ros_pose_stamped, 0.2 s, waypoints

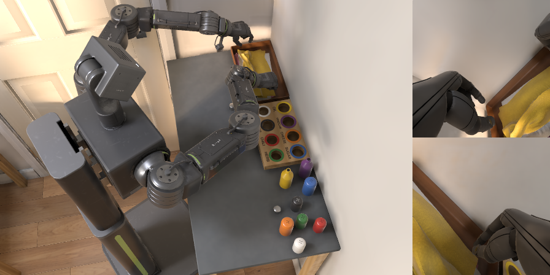R 665 43 38, 30 -7 -95, 91 -29 31, 0, tips 12 35 104, 14 42 105, 5 38 54, -8 36 48, -18 35 44. L 674 219 131, 30 5 -95, -88 40 -25, 14, tips 13 -21 105, 13 -58 105, 5 -37 62, -8 -34 56, -18 -33 50. Base. Camera -55 -671 1311, 26 46 -85, 81 -58 -6
right_pose: {position: {x: 0.6652, y: 0.0427, z: 0.0377}, orientation: {x: 0.797, y: 0.583, z: 0.102, w: 0.120}}
right_gripper: {position: 0.0000}
right_thumb: {thumb_x: 0.0118, thumb_y: 0.0345, thumb_z: 0.1043}
right_index: {index_x: 0.0141, index_y: 0.0424, index_z: 0.1051}
right_middle: {middle_x: 0.0051, middle_y: 0.0376, middle_z: 0.0544}
right_ring: {ring_x: -0.0080, ring_y: 0.0358, ring_z: 0.0484}
right_little: {little_x: -0.0183, little_y: 0.0350, little_z: 0.0438}
left_pose: {position: {x: 0.6743, y: 0.2194, z: 0.1315}, orientation: {x: -0.546, y: 0.824, z: -0.061, w: 0.139}}
left_gripper: {position: 0.0142}
left_thumb: {thumb_x: 0.0126, thumb_y: -0.0206, thumb_z: 0.1046}
left_index: {index_x: 0.0130, index_y: -0.0581, index_z: 0.1053}
left_middle: {middle_x: 0.0051, middle_y: -0.0367, middle_z: 0.0624}
left_ring: {ring_x: -0.0083, ring_y: -0.0340, ring_z: 0.0555}
left_little: {little_x: -0.0176, little_y: -0.0331, little_z: 0.0497}
base: {forward: 0.0000, left: 0.0000, turn_left: 0.000}

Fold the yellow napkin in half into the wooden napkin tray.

right_pose: {position: {x: 0.6584, y: 0.0350, z: 0.0708}, orientation: {x: 0.797, y: 0.584, z: 0.102, w: 0.121}}
right_gripper: {position: 0.0006}
right_thumb: {thumb_x: 0.0133, thumb_y: 0.0414, thumb_z: 0.1020}
right_index: {index_x: 0.0159, index_y: 0.0352, index_z: 0.1023}
right_middle: {middle_x: 0.0051, middle_y: 0.0373, middle_z: 0.0546}
right_ring: {ring_x: -0.0081, ring_y: 0.0359, ring_z: 0.0483}
right_little: {little_x: -0.0181, little_y: 0.0351, little_z: 0.0437}
left_pose: {position: {x: 0.6743, y: 0.2193, z: 0.1313}, orientation: {x: -0.546, y: 0.824, z: -0.061, w: 0.139}}
left_gripper: {position: 0.0143}
left_thumb: {thumb_x: 0.0128, thumb_y: -0.0204, thumb_z: 0.1043}
left_index: {index_x: 0.0130, index_y: -0.0579, index_z: 0.1052}
left_middle: {middle_x: 0.0051, middle_y: -0.0368, middle_z: 0.0626}
left_ring: {ring_x: -0.0083, ring_y: -0.0341, ring_z: 0.0550}
left_little: {little_x: -0.0179, little_y: -0.0331, little_z: 0.0495}
base: {forward: 0.0000, left: 0.0001, turn_left: 0.000}
